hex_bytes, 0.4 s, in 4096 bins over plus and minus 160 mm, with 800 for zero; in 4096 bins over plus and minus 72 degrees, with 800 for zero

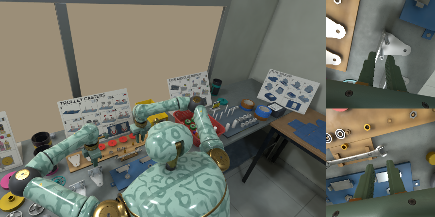R -52 820 818, -1 100 0, 85 1 53, 22. L -267 830 642, 0 100 -1, 62 -1 -79, 18. Base. Camera 926, 6 58 81, 99 -10 0

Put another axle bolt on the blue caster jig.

B28B308188048067F1CD880E7F58337FB7FF887D58800800800
